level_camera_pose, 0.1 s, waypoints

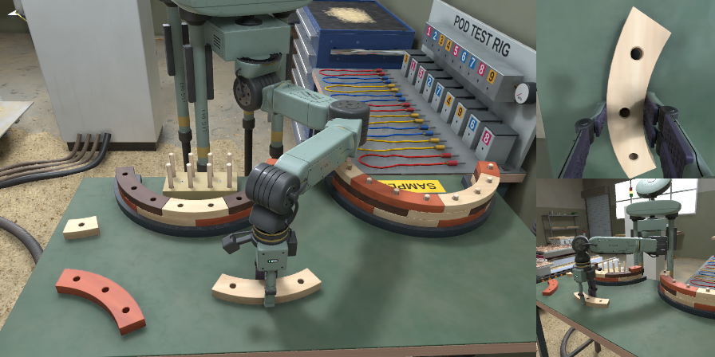R 22 637 530, 0 100 0, -11 0 99, 46. Base. Camera 636, 2 58 82, 100 -4 0
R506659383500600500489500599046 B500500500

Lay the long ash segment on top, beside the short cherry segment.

R503651390500600500488500599036
